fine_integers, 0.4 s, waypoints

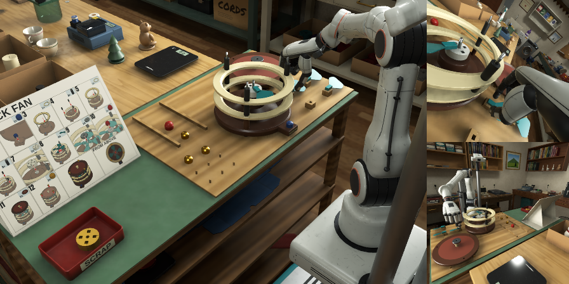R 535 -277 61, 7 -1 -100, 100 6 7, 9, tips 21 44 176, 28 87 178, 3 62 106, -14 57 94, -30 56 84. Base. Camera -240 860 883, 56 -54 -62, -71 -70 -3
53460,-27684,6058,21174,22444,690,884,2093,4420,17613,2808,8685,17761,305,6184,10590,-1380,5731,9379,-2982,5567,8445,0,0,0

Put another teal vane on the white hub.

53467,-27670,4421,21174,22430,707,1010,2122,4490,17615,2908,8885,17761,27,6195,10600,-1382,5728,9380,-2947,5572,8449,5,2,2
